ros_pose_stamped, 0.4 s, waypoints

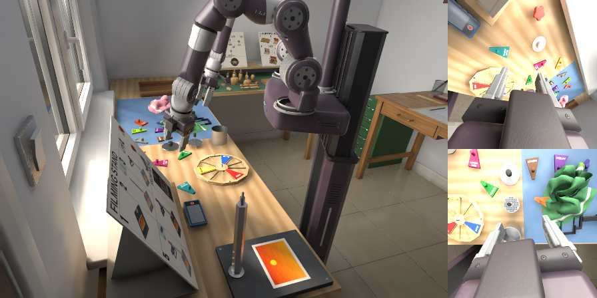R 443 -259 205, 28 19 -94, 54 -84 -1, 82. L 452 194 211, 25 -23 -94, 84 -44 33, 60. Base. Camera 181 1074 688, 10 -87 -48, -99 -13 4
right_pose: {position: {x: 0.4434, y: -0.2594, z: 0.2046}, orientation: {x: -0.945, y: -0.279, z: -0.164, w: 0.053}}
right_gripper: {position: 0.0815}
left_pose: {position: {x: 0.4515, y: 0.1942, z: 0.2111}, orientation: {x: 0.846, y: 0.505, z: 0.050, w: 0.164}}
left_gripper: {position: 0.0604}
base: {forward: 0.0000, left: 0.0000, turn_left: 0.000}

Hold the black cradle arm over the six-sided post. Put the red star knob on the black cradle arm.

right_pose: {position: {x: 0.4434, y: -0.2594, z: 0.2044}, orientation: {x: -0.945, y: -0.279, z: -0.164, w: 0.052}}
left_pose: {position: {x: 0.4514, y: 0.1945, z: 0.2112}, orientation: {x: 0.846, y: 0.505, z: 0.050, w: 0.165}}
base: {forward: 0.0122, left: -0.0208, turn_left: -0.091}
